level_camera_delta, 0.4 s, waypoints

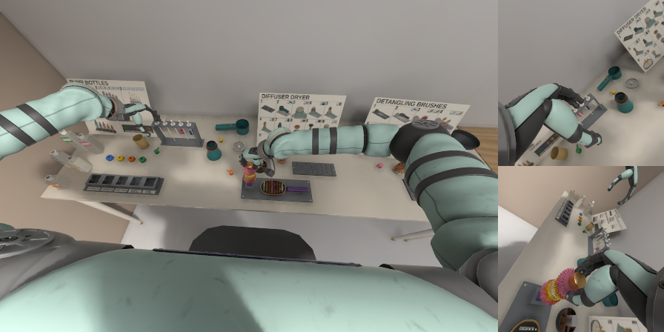R 5 549 335, 1 100 0, -89 1 46, 32, tips 12 16 104, 20 62 105, 5 60 104. L -346 435 433, 19 98 -3, -17 1 -98, 61, tips 13 -3 105, 18 -76 105, 3 -76 105. Base. Camera 772, 0 85 52, 100 0 0

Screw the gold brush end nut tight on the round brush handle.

R501499504499459502501t500500500i501499500m501502501 L500500501t500500500i500500500m500500500 B500500500
